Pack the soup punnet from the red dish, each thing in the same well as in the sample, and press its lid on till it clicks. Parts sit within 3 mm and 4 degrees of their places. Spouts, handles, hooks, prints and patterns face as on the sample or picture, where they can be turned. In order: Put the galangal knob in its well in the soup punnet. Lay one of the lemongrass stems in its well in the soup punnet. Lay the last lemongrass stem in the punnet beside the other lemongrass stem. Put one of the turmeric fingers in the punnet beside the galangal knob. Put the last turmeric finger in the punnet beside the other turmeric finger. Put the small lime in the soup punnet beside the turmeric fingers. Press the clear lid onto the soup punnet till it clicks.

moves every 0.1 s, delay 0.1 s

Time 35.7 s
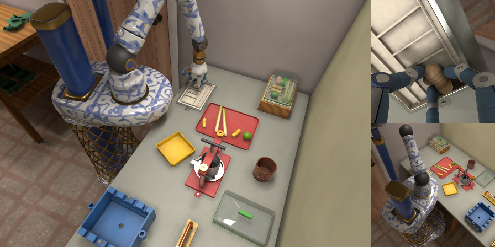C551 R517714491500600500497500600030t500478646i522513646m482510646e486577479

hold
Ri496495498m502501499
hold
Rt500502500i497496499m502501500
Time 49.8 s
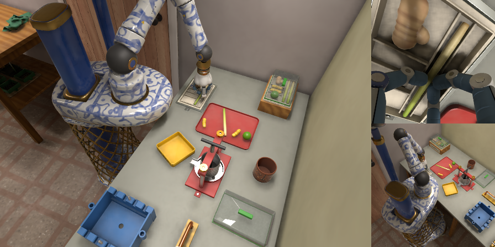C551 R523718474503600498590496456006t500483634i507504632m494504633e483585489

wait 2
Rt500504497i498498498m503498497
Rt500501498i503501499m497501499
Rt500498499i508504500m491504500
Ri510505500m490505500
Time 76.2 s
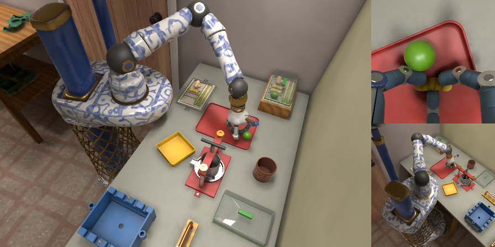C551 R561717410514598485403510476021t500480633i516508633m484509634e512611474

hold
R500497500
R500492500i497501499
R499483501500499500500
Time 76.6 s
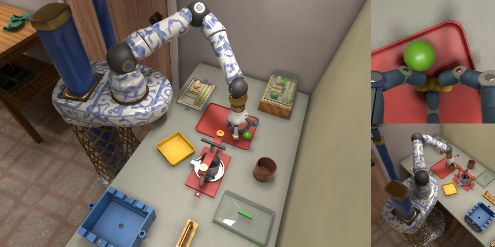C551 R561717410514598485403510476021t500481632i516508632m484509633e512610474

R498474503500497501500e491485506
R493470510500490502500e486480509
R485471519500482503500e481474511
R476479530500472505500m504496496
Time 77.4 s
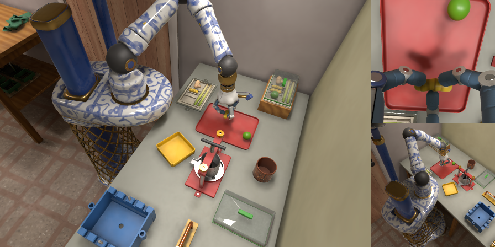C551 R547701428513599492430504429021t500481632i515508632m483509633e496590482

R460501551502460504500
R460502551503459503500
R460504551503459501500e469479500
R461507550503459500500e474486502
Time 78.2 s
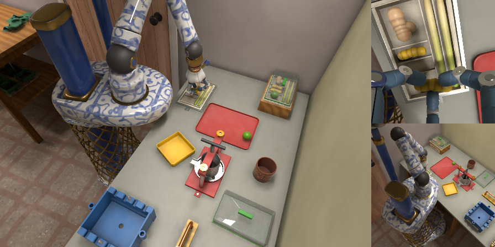C551 R513705471508599511541507409021t500481632i515508632m483509633e471574486

R493505509501491499500
R498502503501497500500
hold
hold
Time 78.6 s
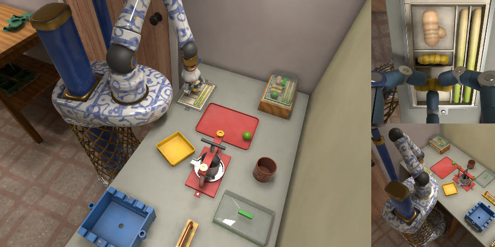C551 R509708476507599514557507418021t500481632i515508632m483509633e470575488

hold
R500503499
R500508499499499501500
R500512500498499501500
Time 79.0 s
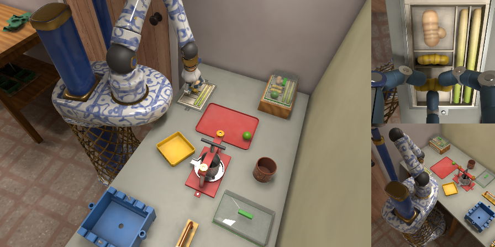C551 R509708476507599514556508418021t500481632i515508632m483509633e471576489

R500514500498499501500
R501513500
R501511499499500500500
R500508499
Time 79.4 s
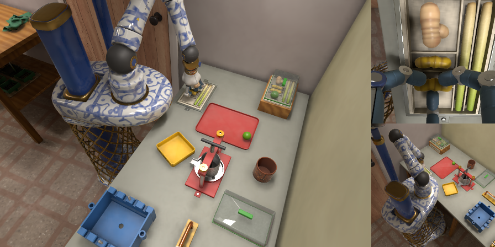C551 R509714476505599512557507418021t500481632i515508632m483509633e473581492

R500505500
hold
hold
hold
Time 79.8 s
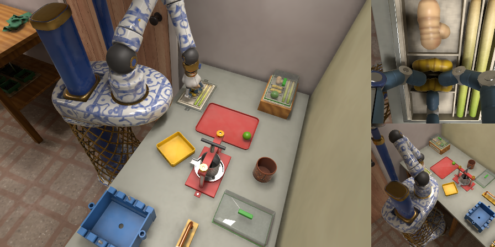C551 R509717476505599511557506418021t500481632i515508632m483509633e474584494

Rt500501500i499501500m502498499
Rt500501500i499500500m501500500
Rt500499500i501501500m499501500
Rt500498500i502501500m498501500
Rt500497500i503501500m497501500
Ri503502500m498501500
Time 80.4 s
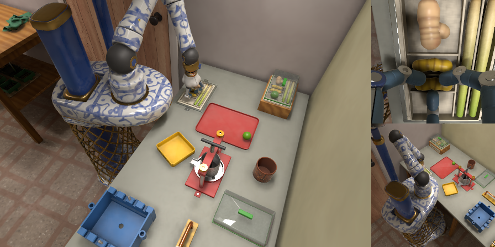C551 R509717476505599511557506418024t500480633i516509632m482510633e474584494

hold
hold
Ri501501500
hold
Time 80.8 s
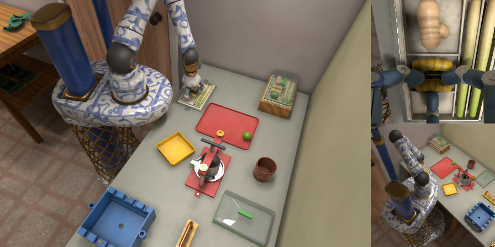C551 R509717476505599511557506418027t500478633i518510632m481510633e474584494

hold
Rt500501500i499500500m501500500
Rt500505500i496498500m505498500
hold
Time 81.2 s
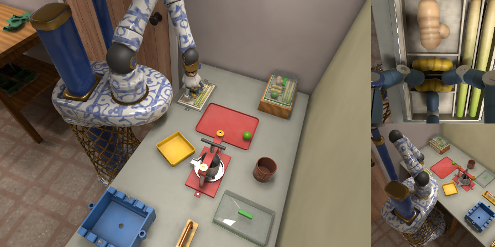C551 R509717476505599511557506418027t500478633i519511632m481510633e474584494

Rt500505500i496498500m505498500
Rt500501500i496498500m502499500
Rt500500499i498499499m503498498
Ri498499498m504497496
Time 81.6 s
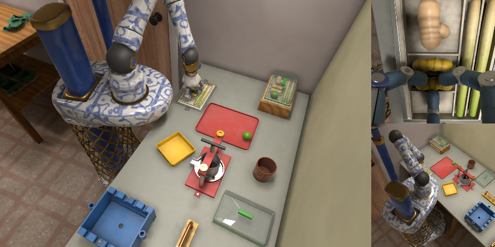C551 R509716476505599511557506418020t500483633i515508633m484510634e474584494

Rt500500499i499500498
Rm504498497
Ri499501500
Ri499500500
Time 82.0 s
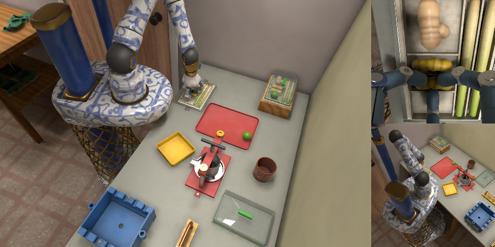C551 R509717476505599511557506418019t500482632i515507631m484509632e474584494

hold
R499501500
hold
R499500500
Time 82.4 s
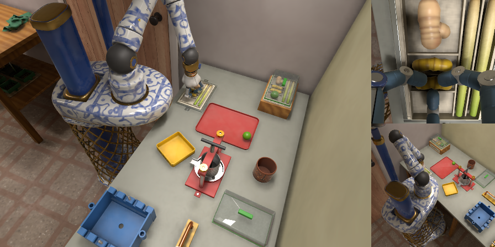C551 R509717476505599511557506418019t500482632i515507631m485509632e474584494

R499500500
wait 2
Rt500501500
Rt500499500i500501500m501499499
Rt500497501i502503501m498501500
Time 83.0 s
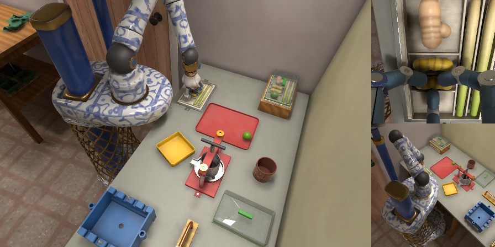C551 R509716476505599511557506418019t500482632i515507631m485509632e474583494

Rt500496501i504504501m496502501
R500501500500501500500t500496501i504504501
R500500500
Rt500499500
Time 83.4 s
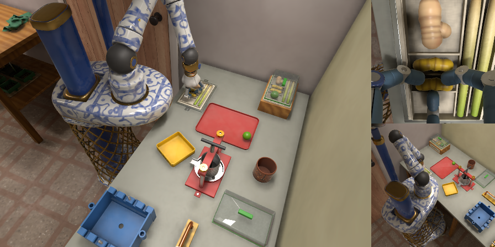C551 R509717476505599511557506418027t500478633i518511632m482510632e474584494

hold
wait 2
R500497500
R500493500
R500484499
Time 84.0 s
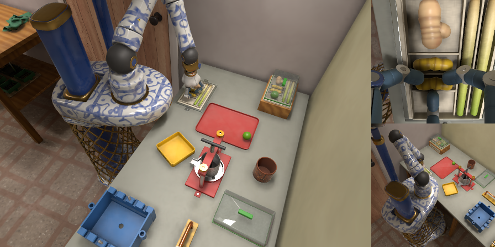C551 R509716476505599511557506418028t500478632i519511633m481511633e474583493

R502475497500499500500e488478485
R507471491e490477483
R514472484499498500500e496482483
R524481473498497501500
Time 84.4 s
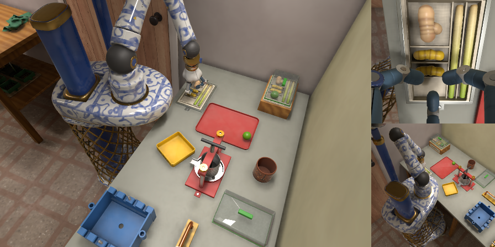C551 R511705473506599511558506419028t500478632i519511633m481511633e470575487

R532490464498496501500
R538496458498496501500
R541499454498496500500e537517491
R542500453497496500500
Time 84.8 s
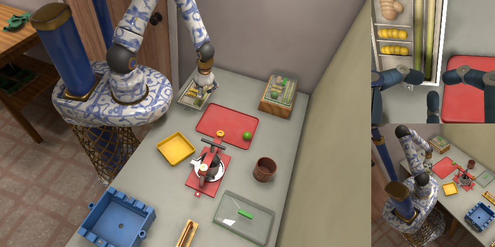C551 R523701460504600509562505421028t500478632i519511633m481511633e479574482

R541500454497496501500
R541500453497496500500
R541500452498496500500e535522479
R541500453498496500500e534524478
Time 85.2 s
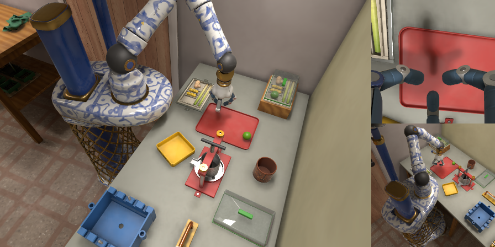C551 R543701436502600505567502426028t500478632i519511633m481511633e496583475

R542501454497495500500
R541501455497495500500
R538502457498496500500
R531502465499497500500
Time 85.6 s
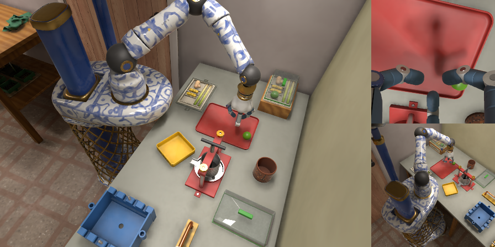C551 R559701418500600502572501430028t500478632i519511633m481511633e510594464

R523502475499497499500e514517482
R514501486499498499500
R507501493
hold
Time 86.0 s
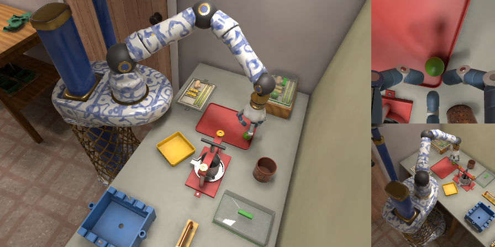C551 R570702406499600500574501433028t500478632i519511633m481511633e517602455

hold
R500499501
hold
R500500500t500498500i502501500m497502500
R500503500t500492500i507504500m493504500
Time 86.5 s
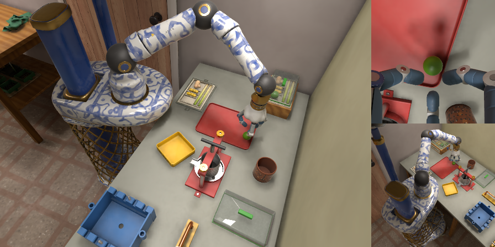C551 R570702406500600500574500433028t500478632i519511633m481511633e517602454

R500506500t500491501i508504500m492505500
R500509500t500494500i506503500
R500513501m497502500
R500515501
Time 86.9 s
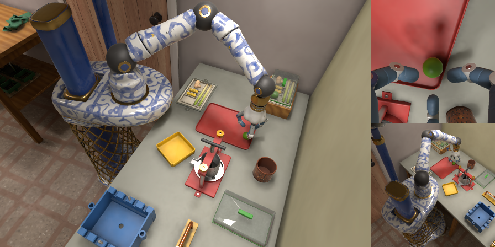C551 R570705406500600500574500433044t500470633i526515633m474515633e518603454

R500516500
R499515500
R499513500
R500510500
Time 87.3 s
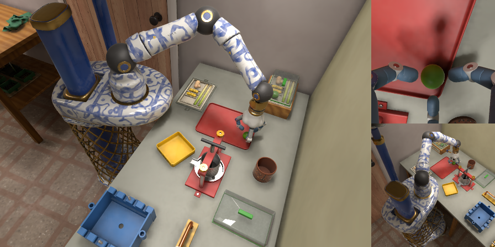C551 R570712406500600500574500433046t500469632i527515633m473516633e519607453

R500508500
R500506500
R500503500
R500501500
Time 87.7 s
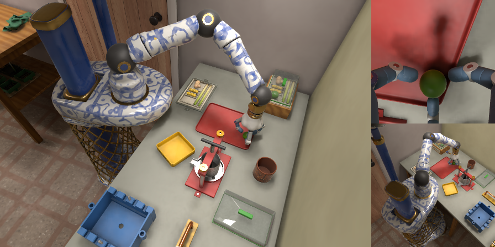C551 R570715406500600500574500433046t500469632i527515633m473516633e520609452

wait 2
Rt500501500i497499500m503498500
Rt500503500i496497500m504497500
Ri496497500m504497500
Rt500504500i496497500m505497500
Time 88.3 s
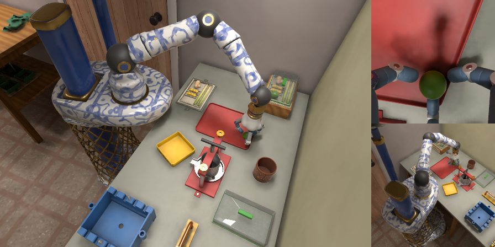C551 R570716406500600500574500433044t500470632i526515633m474515633e520609452

Rt500505500i495498500m505498500
Ri495498500m505498500
Rt500504500i499500500m501500500
Rt500500499i497498498m503498498
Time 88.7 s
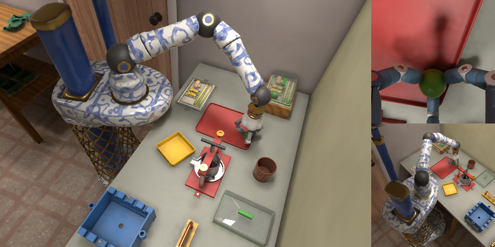C551 R570716406500600500574500433033t500475633i521512633m479512633e520609452

Rt500501498i496498497m504497497
hold
Rt500501499m504498498
hold
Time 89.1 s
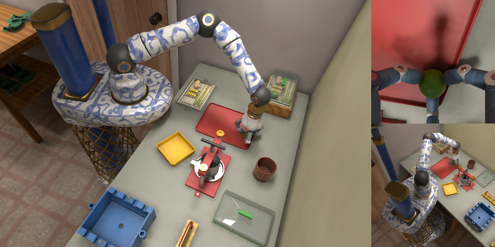C551 R570716406500600500574500433032t500475632i520511632m480511632e520609452

hold
R500497500i497498499
R500493500
R499485501e496493506
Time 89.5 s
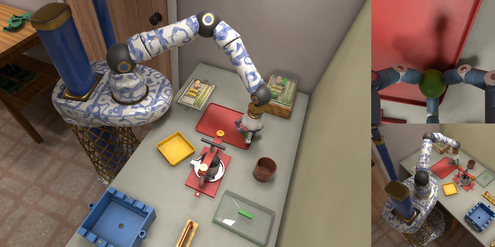C551 R570715406500600500574500433032t500475632i520511632m480511632e520609452

R496477503
R489472509
R481473517
R470481527
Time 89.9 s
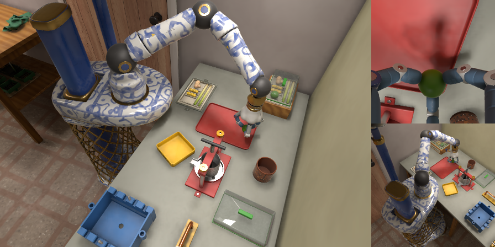C551 R567705409500600500574500433032t500475632i520511632m480511632e517602456

R460490537e472472532
R452496544500499501500e467473535
R449499546e464474532
R448500547e461475529
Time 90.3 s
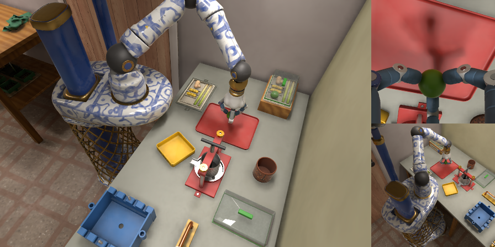C551 R552701423501600500575499434032t500475632i520511632m480511632e505590468

R448500547e459477526
R447501547e458479523
R448503546500499501500e458481520
R450506545e460485518
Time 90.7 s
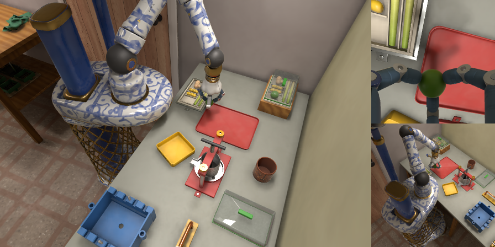C551 R527701446501600500575500434032t500475632i520511632m480511632e487579479

R452509543e465490515
R460511535e473495512
R470511526
R482508516m503498498
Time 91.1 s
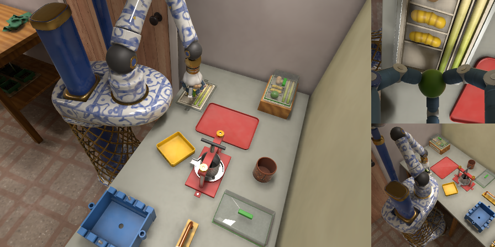C551 R509705461501600500576500434032t500474632i520511632m480511632e472574486

R491504508
hold
Rm503499499
hold
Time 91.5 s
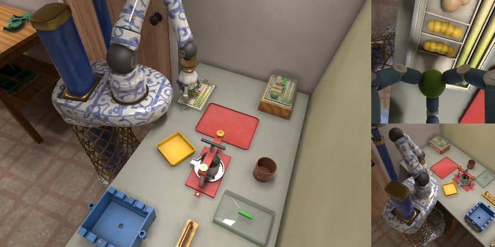C551 R504707466500600500576500434032t500474632i520511632m480510632e469574488

hold
R500503500
R501508500
R501511499
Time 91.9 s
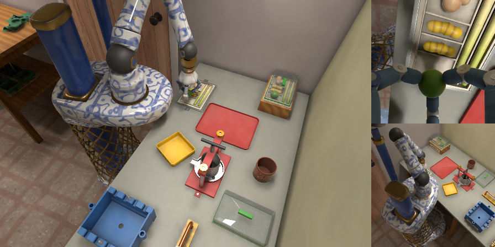C551 R504708466500600500575500434032t500474632i520511632m480511632e470575488

R501513499
R501513500
R500512499
R500508499
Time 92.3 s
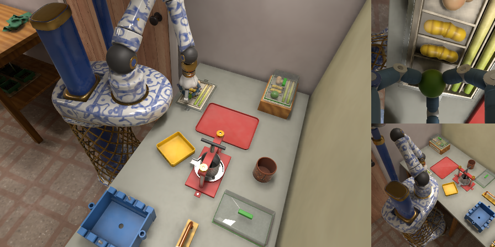C551 R504714466500600500576500434032t500474632i520511632m480511632e474579490

R500504499
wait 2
R500500500
hold
Ri498499499m502499499
Rt500501500i499500500m501500500
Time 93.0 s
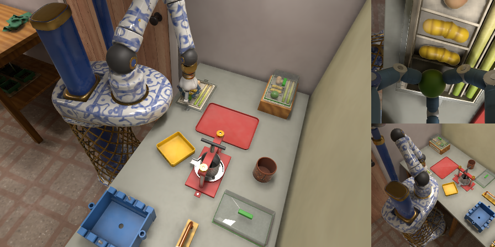C551 R504716465500600501576500434032t500474632i520511632m480511632e476581491

Rt500499500i501500500m499500500
Rt500498500i501501500m499501500
Rt500497500i502501500m498501500
Rt500497500i502501500m498501500
Rt500496500i504502500m496502500
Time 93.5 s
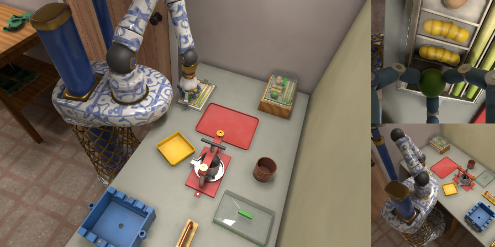C551 R504716465500600501576500434036t500472632i522512633m478512633e476581491

Rt500498500i504503500m496503500
hold
hold
hold
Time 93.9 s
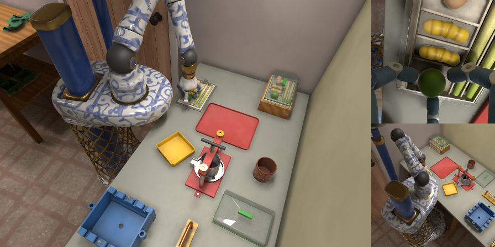C551 R504716465500600501576500434044t500470632i526514633m475514633e476581491

R500496500
R500491500
R500479500500499500500e485483493
R502468498e477476488
